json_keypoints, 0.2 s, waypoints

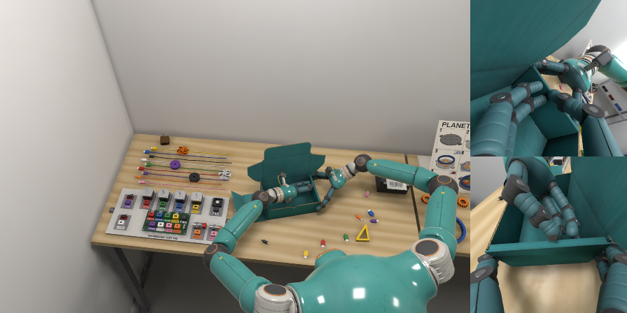R 540 -112 42, 6 80 -60, 99 -10 -3, 126, tips 0 -80 142, 12 81 142, -12 77 145. L 553 -99 76, 18 -95 -23, -64 -30 71, 5, tips 0 8 142, 12 -17 147, -12 -11 144. Base. Camera -320 407 1406, 63 -15 -76, -26 -96 -3
{"right": {"points": [532.3, -207.2, 113.9, 467.1, -104.2, 44.1, 612.4, -119.3, 39.2], "thumb": [0.0, -80.0, 142.0], "index": [11.5, 81.3, 141.7], "middle": [-11.5, 76.8, 144.7]}, "left": {"points": [530.9, 15.9, 103.7, 544.8, -102.4, 84.5, 560.9, -95.0, 66.7], "thumb": [0.0, 8.2, 142.0], "index": [11.5, -17.5, 146.8], "middle": [-11.5, -10.6, 144.5]}, "base": [0.0, 0.0, 0.000]}

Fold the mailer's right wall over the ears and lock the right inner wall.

{"right": {"points": [532.2, -207.5, 113.3, 466.3, -104.6, 43.8, 611.6, -119.3, 38.0], "thumb": [0.0, -69.0, 147.0], "index": [11.5, 76.4, 144.7], "middle": [-11.5, 56.9, 150.7]}, "left": {"points": [531.9, 20.3, 101.8, 546.0, -97.9, 82.1, 562.0, -90.4, 64.5], "thumb": [0.0, 6.8, 141.3], "index": [11.5, -17.9, 146.9], "middle": [-11.5, -16.8, 146.6]}, "base": [0.2, 0.0, 0.001]}
